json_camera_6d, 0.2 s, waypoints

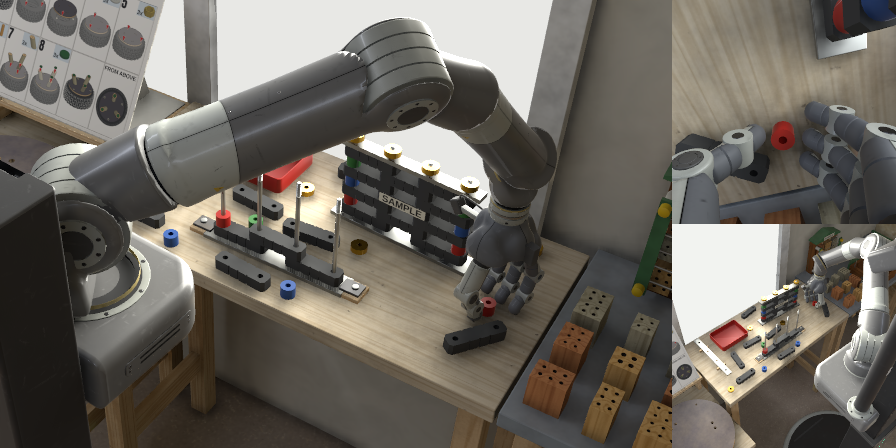R 243 120 1628, -6 77 63, 76 -37 53, 38, tips 0 -32 176, 30 29 178, 0 30 178, -30 29 178. Base. Camera 1975, 6 -77 -63
{"arm": {"position": [0.243, 0.120, 1.628], "rotation": [-0.645, -0.514, 0.565, 0.761, -0.374, 0.530], "gripper": 0.038, "thumb": [0.000, -0.032, 0.176], "index": [0.030, 0.029, 0.178], "middle": [0.000, 0.030, 0.178], "ring": [-0.030, 0.029, 0.178]}, "base": [0.000, 0.000, 0.000]}

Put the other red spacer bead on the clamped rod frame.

{"arm": {"position": [0.243, 0.120, 1.628], "rotation": [-0.646, -0.514, 0.565, 0.761, -0.374, 0.530], "gripper": 0.030, "thumb": [0.000, -0.030, 0.175], "index": [0.030, 0.028, 0.178], "middle": [0.000, 0.029, 0.178], "ring": [-0.030, 0.028, 0.178]}, "base": [0.000, 0.000, 0.000]}
